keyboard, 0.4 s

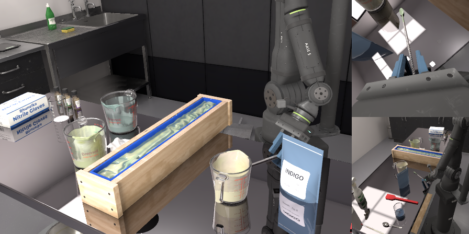R 277 641 1046, -62 73 -30, -43 0 90, 30. Camera 656, -3 43 90, 100 7 0

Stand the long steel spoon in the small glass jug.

> r2 x30
